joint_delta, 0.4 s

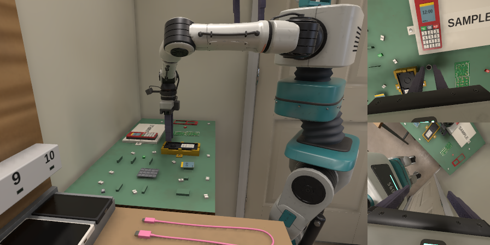R joints 153 7 -106 77 151 -107 0, 313 -27 504, -4 -11 -99, 92 -40 1, 128. L joints 93 39 -118 85 -85 64 -104, 509 250 28, 0 0 -100, 52 -85 0, 28. Torso joints 391. Base. Camera -126 938 388, 60 -74 -30, -78 -63 0

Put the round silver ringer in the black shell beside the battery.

R500500500499500500500500 L493498499496496493506500 B500500500
